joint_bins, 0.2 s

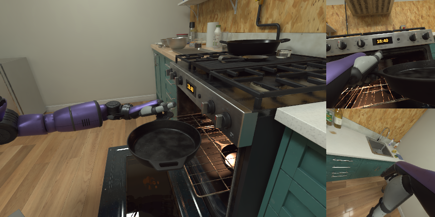R joints 118 6 -88 92 -104 91 -94, 721 118 842, -1 0 -100, 100 0 -1, 168, tips 26 -18 216, 37 182 218, 7 183 219, -22 184 213, -49 181 180. L joints -15 -4 64 99 101 -37 -60, 410 871 293, 79 8 -60, -43 -64 -64, 0, tips 97 -174 136, 37 -67 128, 8 -77 115, -22 -85 109, -51 -85 106. Torso joints 407. Camera 795 250 748, -52 74 -43, 83 55 -5

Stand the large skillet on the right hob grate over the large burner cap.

128 128 128 128 128 128 128 255 128 128 128 128 128 128 128 128 128 128 128 128 128 128 128 103 129 112 148 149 143 126 0 127 127 128 128 129 127 128 128 128 128 128 128 128 128 127 128
